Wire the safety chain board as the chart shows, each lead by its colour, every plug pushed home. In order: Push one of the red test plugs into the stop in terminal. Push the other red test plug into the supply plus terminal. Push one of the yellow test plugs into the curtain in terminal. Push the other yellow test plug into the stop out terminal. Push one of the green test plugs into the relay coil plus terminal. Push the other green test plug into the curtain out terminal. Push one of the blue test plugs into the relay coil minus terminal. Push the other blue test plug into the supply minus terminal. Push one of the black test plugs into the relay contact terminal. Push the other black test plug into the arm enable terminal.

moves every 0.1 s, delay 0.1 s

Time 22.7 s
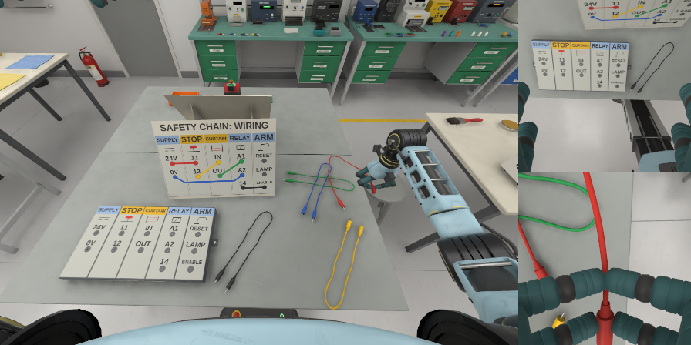C553 R600644346500600500600500497000t519494608i519507608m481512608r481489608e599592269 L432512336500600500600500499112t519566631i519434631m481434631r481566631e417493270 E500553

hold
hold
hold
R497487498
R493472496
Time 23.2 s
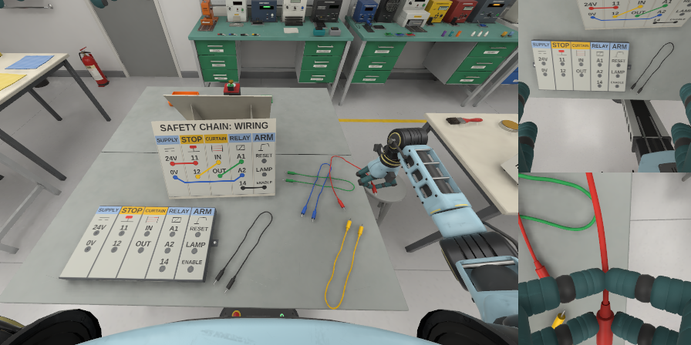C553 R600644346500600500600500496000t519494608i519507608m481512608r481489608e599591269 L432512336500600500600500499112t519566631i519434631m481434631r481566631e417493270 E500553

R483455491500498500500e513488499
R472445486501494500500e520481496
R460445480506485501500e524482488
R452452474511477502500e527481480
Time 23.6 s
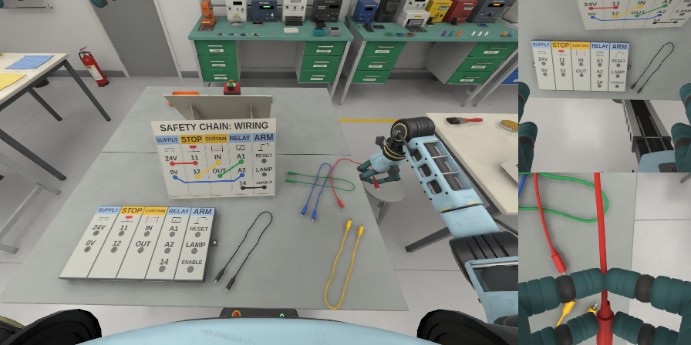C553 R596632344501600501600499498000t519494608i519507608m481512608r481489608e603588268 L432512336500600500600500499112t519566631i519434631m481434631r481566631e417493270 E500553

R448463471515470503500e526485473
R447472471517467505500
R448480472518466508500
R448485474518465511500
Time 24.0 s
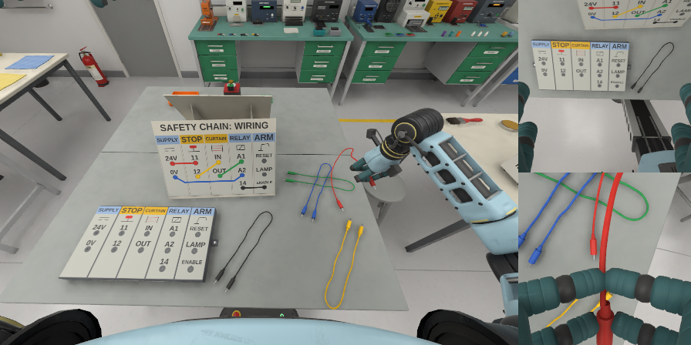C553 R580618337497599516596499527000t519494608i519507608m481512608r481489608e612583260 L432512336500600500600500499112t519566631i519434631m481434631r481566631e417493270 E500553

R447488474519466513500
R446491475519467515500e511497468
R443493474519468518500e507502468
R439495473519470521500e502508468
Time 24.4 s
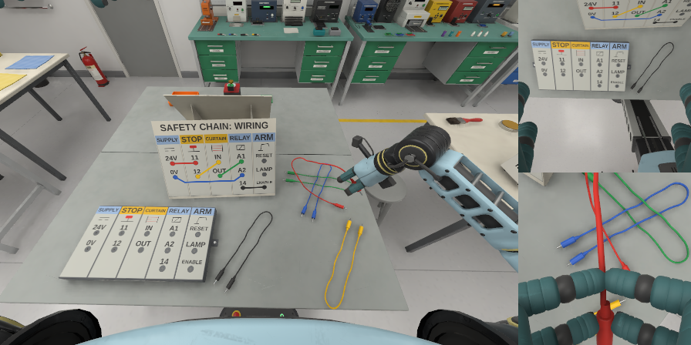C553 R563614330476592532580500560000t519494608i519507608m481512608r481489608e617581250 L432512336500600500600500499112t519566631i519434631m481434631r481566631e417493270 E500553

R435497472520474525500e496515467
R431499472520479528500e489523466
R428502472521486530500e481532462
R426505472521494531500e469540456
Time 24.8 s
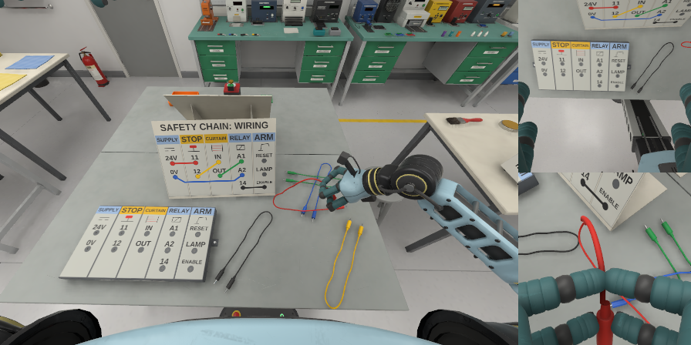C553 R541613322445574538557501582000t519494608i519507608m481512608r481489608e616584240 L432512336500600500600500499112t519566631i519434631m481434631r481566631e417493271 E500553

R426508472521504531500e452549444
R428510473520513530500e435549434
R433511476520521527500
R439512478520527523500
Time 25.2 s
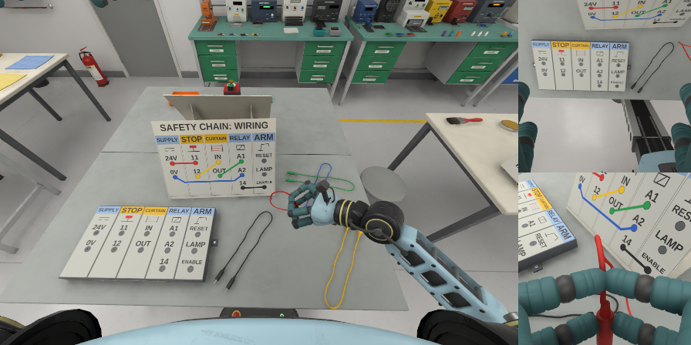C553 R517615314425542551557500582000t519494608i519506608m481512608r481489608e603599224 L432512336500600500600500499112t519566631i519434631m481434631r481566631e417493271 E500553

R449512482518528518500
R459511485515526513500
R470509489511521509500
R480508492508516506500
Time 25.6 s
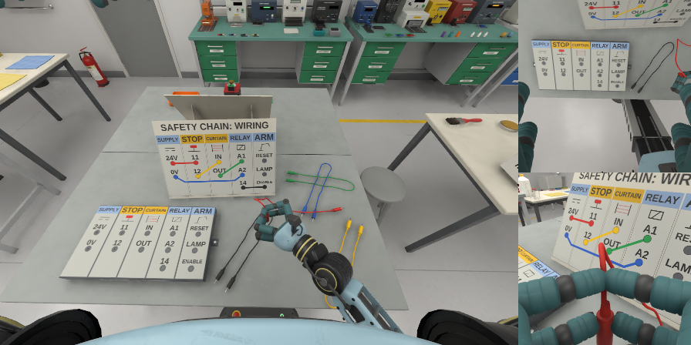C553 R500619310438513577578500563000t519494608i519506608m481512608r481489608e576606203 L432512337500600500600500499112t519566631i519434631m481434631r481566631e418493271 E500553

R489505495505510503500t500506496
R495502497
hold
hold
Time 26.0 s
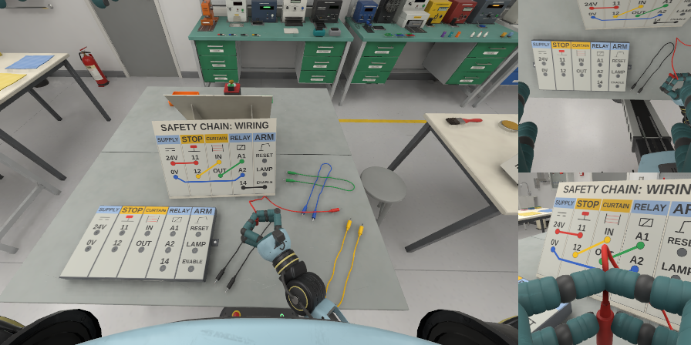C553 R495621308449504586586500551000t519495608i519506608m481512608r481489608e565606198 L432512337500600500600500499112t519566631i519434631m481434631r481566631e418493271 E500553

hold
hold
hold
hold
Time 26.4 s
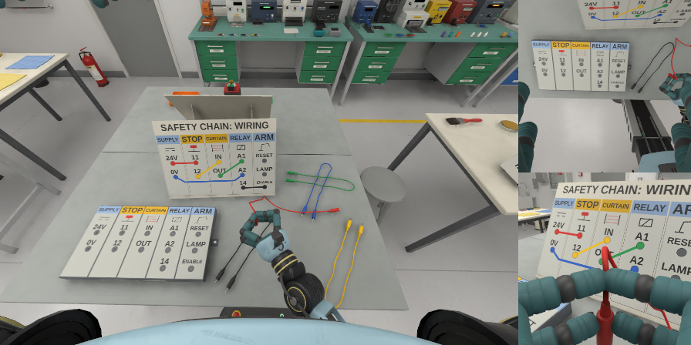C553 R495621308449504586586500551000t519495608i519506608m481512608r481489608e565606198 L432512337500600500600500499112t519566631i519434631m481434631r481566631e418493271 E500553

R502500499
hold
hold
hold
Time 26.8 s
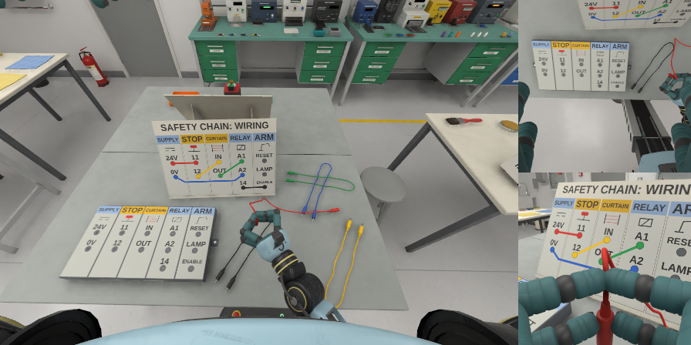C553 R495621308449504586586500551000t519495608i519506608m481512608r481489608e565606198 L432512337500600500600500499112t519566631i519434631m481434631r481566631e418493271 E500553

hold
hold
hold
hold
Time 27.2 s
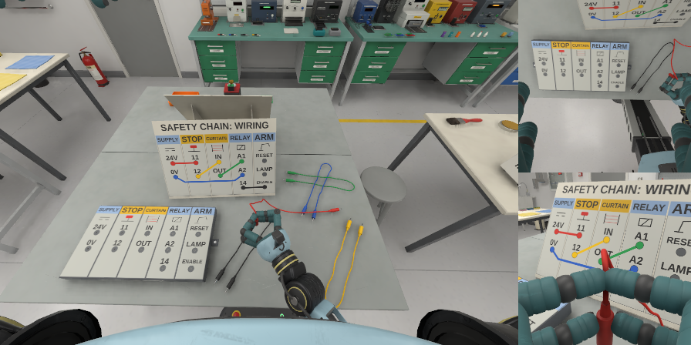C553 R495621308449504586586500551000t519495608i519506608m481512608r481489608e565606198 L432512337500600500600500499112t519566631i519434631m481434631r481566631e418493271 E500553

hold
hold
hold
B500501500
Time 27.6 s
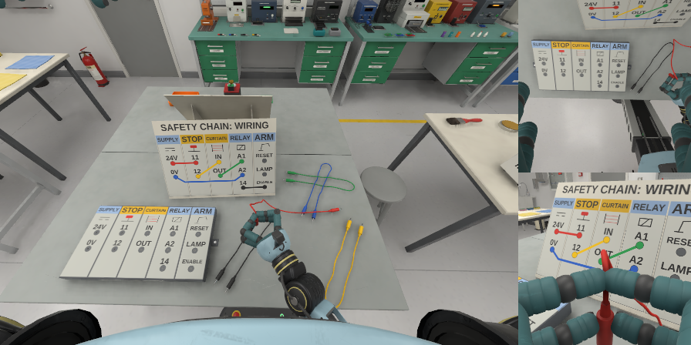C553 R495621308449504586586500551000t519495608i519506608m481512608r481489608e565606198 L432512337500600500600500499112t519566631i519434631m481434631r481566631e418493271 E500553

B500502500
B500504500
B500506500
B500507500
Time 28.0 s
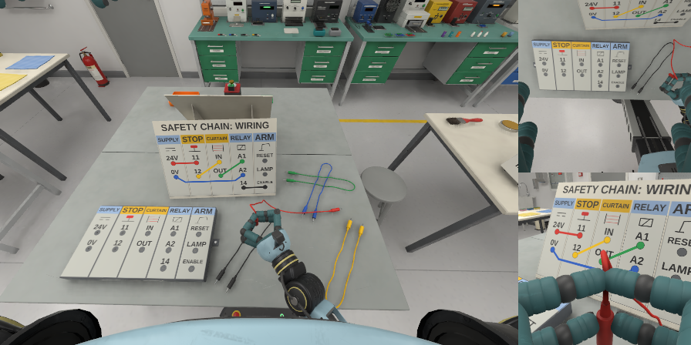C553 R495621308449504586586500551000t519495608i519506608m481512608r481489608e565606198 L432512337500600500600500499112t519566631i519434631m481434631r481566631e417493271 E500553

B500508500
B500509500
B501510500
B501510500
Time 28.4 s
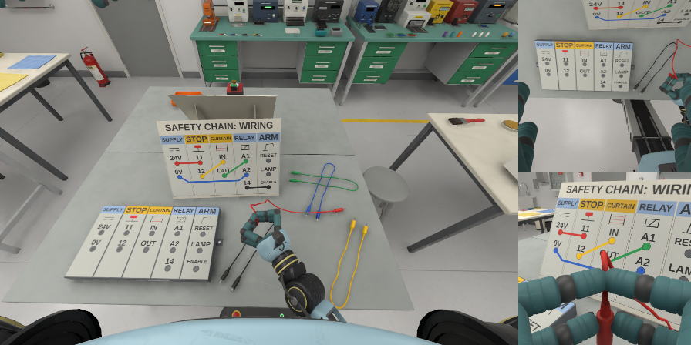C553 R495621308449504586586500551000t519495608i519506608m481512608r481489608e565606198 L432512337500600500600500499112t519566631i519434631m481434631r481566631e418493271 E500553

B500510500
B500510500
B500509500
B500509500
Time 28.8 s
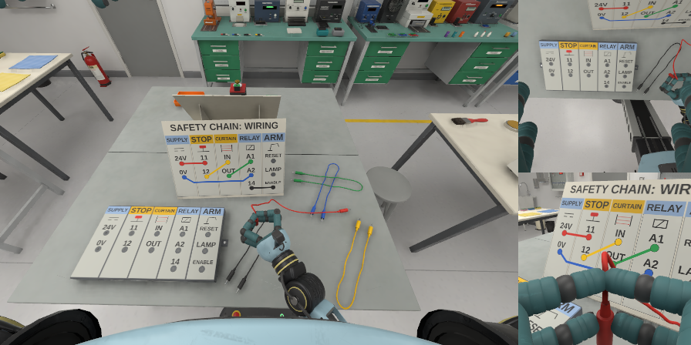C553 R495621308449504586586500551000t519495608i519506608m481512608r481489608e565606198 L432512337500600500600500499112t519566631i519434631m481434631r481566631e418493271 E500553

B500508499
B500507499
B500505500
B500504500
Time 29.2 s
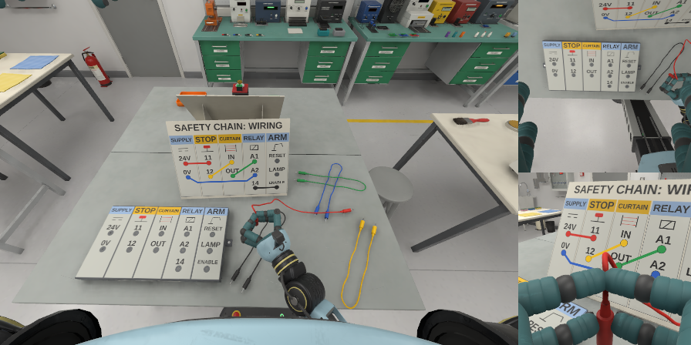C553 R495621308449504586586500551000t519495608i519506608m481512608r481489608e565606198 L432512337501600500600499499112t519566631i519434631m481434631r481566631e418493271 E500553

hold
hold
B500501500
B501503500
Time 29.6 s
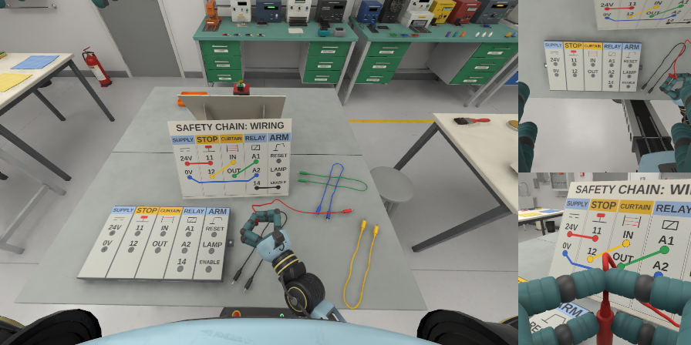C553 R495621308449504586586500551000t519495608i519506608m481512608r481489608e565606198 L432512337501600500600499499112t519566631i519434631m481434631r481566631e418493271 E500553

B501504500
B500506500
B500507500
B500508500
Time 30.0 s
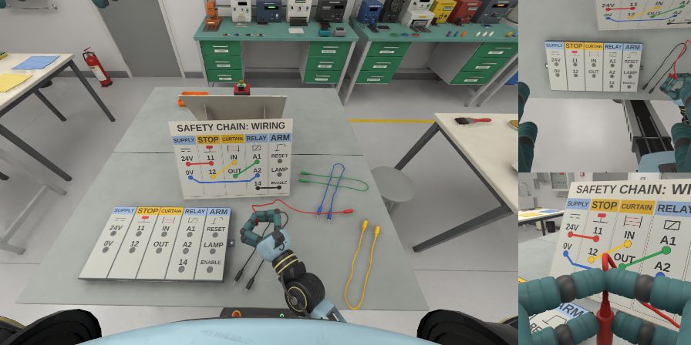C553 R495621308449504586586500551000t519495608i519506608m481512608r481489608e565606198 L432512337500600500600500499112t519566631i519434631m481434631r481566631e417493271 E500553

B500509500
B500510500
B500510500
B500510500
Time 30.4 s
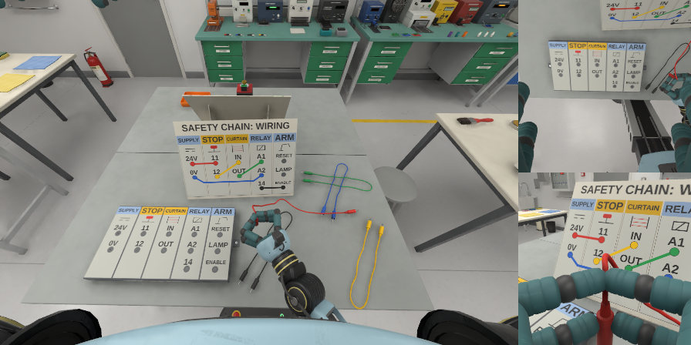C553 R495621308449504586586500551000t519495608i519506608m481512608r481489608e565606198 L432512337500600500600500499112t519566631i519434631m481434631r481566631e417493271 E500553

B501510500
B501509500
B500509500
B500508500
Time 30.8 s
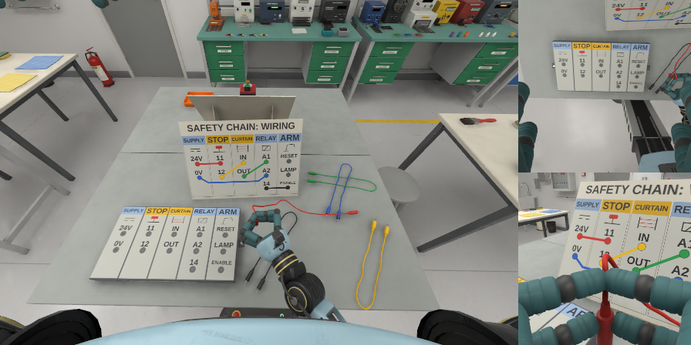C553 R495621308449504586586500551000t519495608i519506608m481512608r481489608e565606198 L432512337500600500600500499112t519566631i519434631m481434631r481566631e418493271 E500553

B500507500
B500505500
B500503500
B500502500
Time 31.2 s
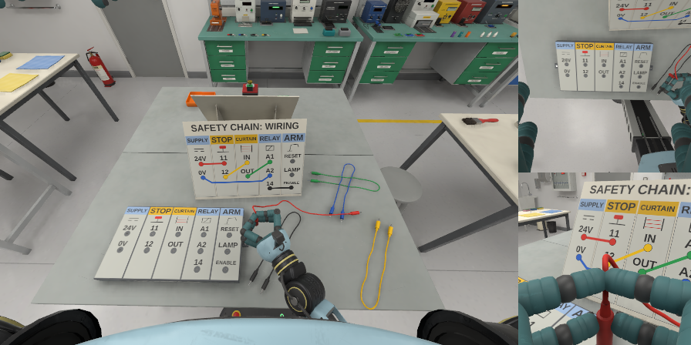C553 R495621308449504586586500551000t519495608i519506608m481512608r481489608e566606198 L432512337501600500600499499112t519566631i519434631m481434631r481566631e418493271 E500553

hold
B500501500
B500503500
B500505500
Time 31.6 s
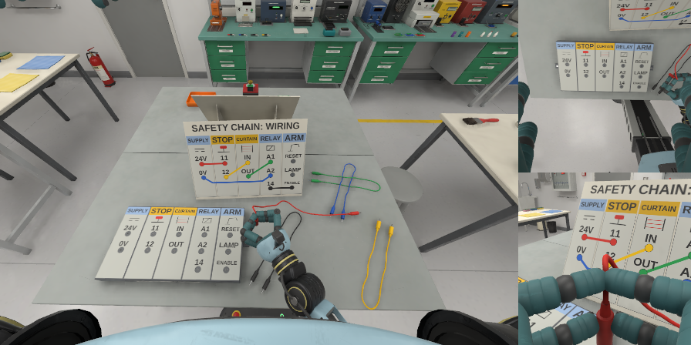C553 R495621308449504586586500551000t519495608i519506608m481512608r481489608e565606198 L432512337500600500600500499112t519566631i519434631m481434631r481566631e417493271 E500553

B500506500
B500507500
B500508500
B501509500
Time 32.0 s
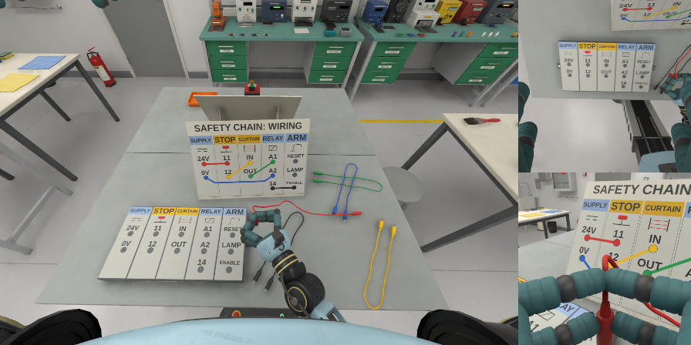C553 R495621308449504586586500551000t519495608i519506608m481512608r481489608e565606198 L432512337500600500600500499112t519566631i519434631m481434631r481566631e418493271 E500553

B501510500
B500510500
B500510499
B500510499
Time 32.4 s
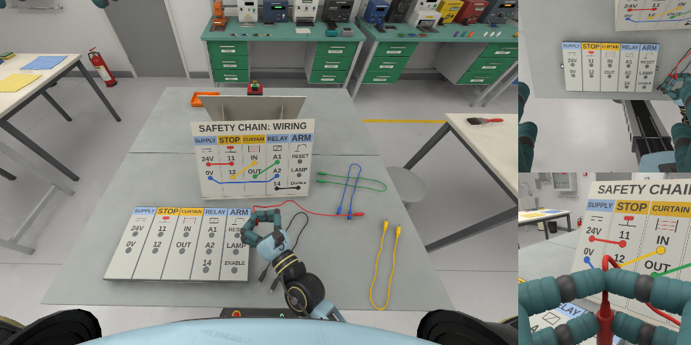C553 R495621308449504586586500551000t519495608i519506608m481512608r481489608e565606198 L432512337500600500600500499112t519566631i519434631m481434631r481566631e418493271 E500553

B500509500
B500508500
B500508500
B500507500
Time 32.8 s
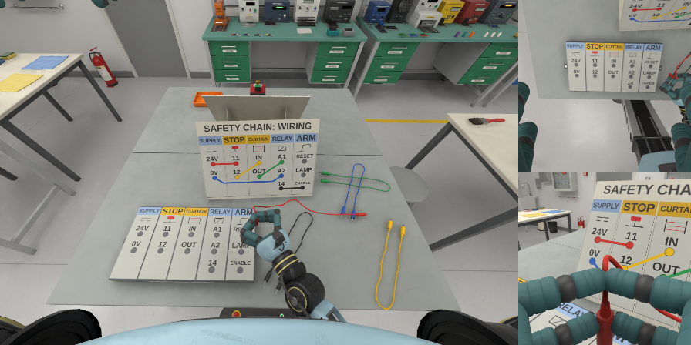C553 R495621308449504586586500551000t519495608i519506608m481512608r481489608e565606198 L432512337501600500600499499112t519566631i519434631m481434631r481566631e418493271 E500553

B500505500
B500503500
hold
B500501500
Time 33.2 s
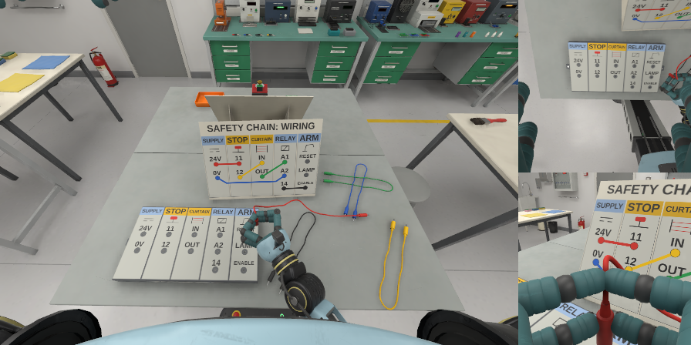C553 R496621308449504586586500551000t519495608i519506608m481512608r481489608e566606198 L432512337501600500600499499112t519566631i519434631m481434631r481566631e418493271 E500553

B501502500
B501503500
B500505500
B500506500
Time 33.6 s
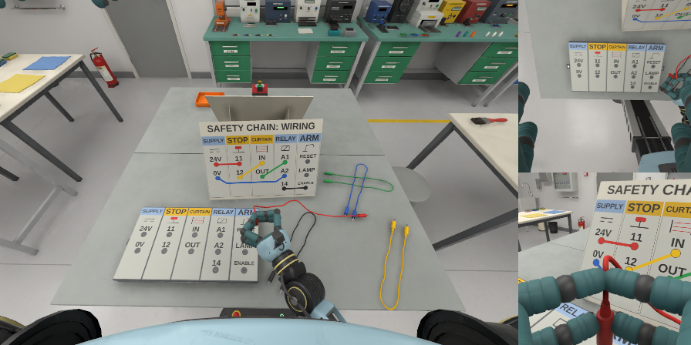C553 R495621308449504586586500551000t519495608i519506608m481512608r481489608e565606198 L432512337500600500600500499112t519566631i519434631m481434631r481566631e417493271 E500553

B500507500
B500508500
B500509500
B500510500
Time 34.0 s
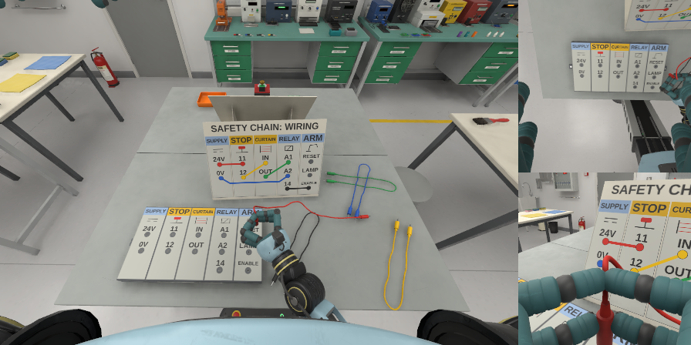C553 R495621308449504586586500551000t519495608i519506608m481512608r481489608e565606198 L432512337500600500600500499112t519566631i519434631m481434631r481566631e417493271 E500553

B500510500
B500510500
B501510500
B501510500
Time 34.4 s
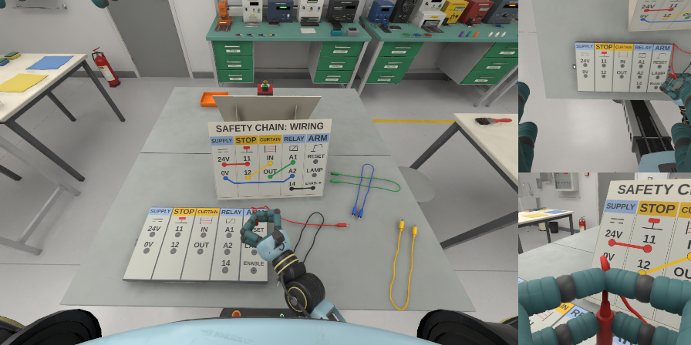C553 R495621308449504586586500551000t519495608i519506608m481512608r481489608e565606198 L432512337500600500600500499112t519566631i519434631m481434631r481566631e418493271 E500553

B500509500
B500507500
B500506500
B500505500
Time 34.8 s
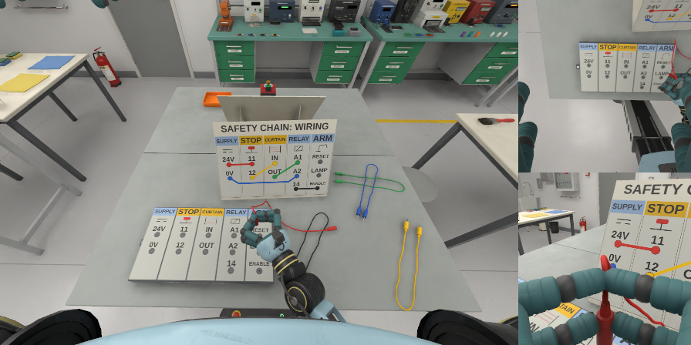C553 R496621308449504586586500551000t519495608i519506608m481512608r481489608e566606198 L432512337501600500600499499112t519566631i519434631m481434631r481566631e418493271 E500553

B500503499
hold
B500501500
B500502500
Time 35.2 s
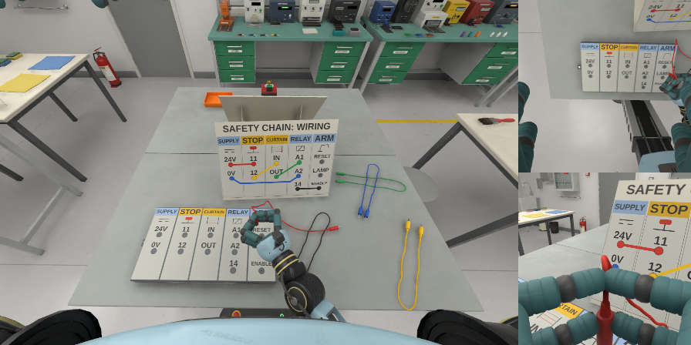C553 R495621308449504586586500551000t519495608i519506608m481512608r481489608e566606198 L432512337501600500600499499112t519566631i519434631m481434631r481566631e418493271 E500553

B500503500
B500505500
B500507500
B500508500
